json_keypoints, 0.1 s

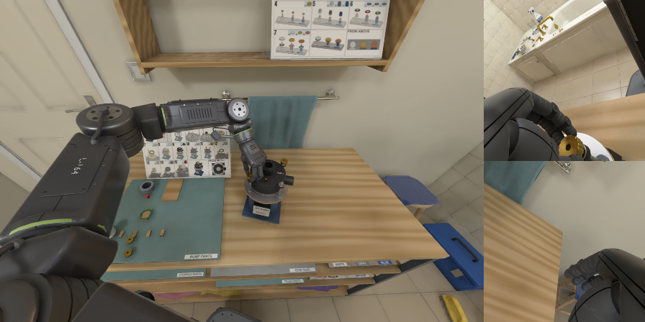R 419 -384 383, 0 0 -100, 100 0 0, 81, tips 13 -10 103, 18 89 104, 3 90 105, -11 90 102, -24 88 86. L 484 109 229, 0 0 -100, 58 82 0, 16, tips 13 -25 104, 20 -54 105, 5 -54 105, -8 -36 47, -18 -35 43. Base. Head 18 42. Camera 134 25 614, 71 23 -67, 31 -95 0
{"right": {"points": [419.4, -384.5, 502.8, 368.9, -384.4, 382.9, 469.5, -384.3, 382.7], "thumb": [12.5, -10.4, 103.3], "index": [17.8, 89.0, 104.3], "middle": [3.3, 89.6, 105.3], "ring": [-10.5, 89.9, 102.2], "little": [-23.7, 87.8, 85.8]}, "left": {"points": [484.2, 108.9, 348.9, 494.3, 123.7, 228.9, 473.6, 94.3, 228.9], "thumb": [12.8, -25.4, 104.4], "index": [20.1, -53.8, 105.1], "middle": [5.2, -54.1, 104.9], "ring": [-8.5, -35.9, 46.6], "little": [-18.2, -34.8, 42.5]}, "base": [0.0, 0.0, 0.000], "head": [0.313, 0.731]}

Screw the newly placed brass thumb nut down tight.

{"right": {"points": [419.1, -384.6, 502.7, 368.7, -384.5, 382.7, 469.3, -384.4, 382.6]}, "left": {"points": [483.5, 108.8, 349.1, 489.3, 117.5, 229.1, 477.2, 100.4, 229.1], "thumb": [13.8, -45.4, 97.4], "index": [18.1, -45.8, 102.1], "middle": [5.2, -45.1, 101.9], "ring": [-9.0, -35.4, 47.0], "little": [-17.8, -34.8, 42.5]}, "base": [0.0, -0.1, 0.000]}
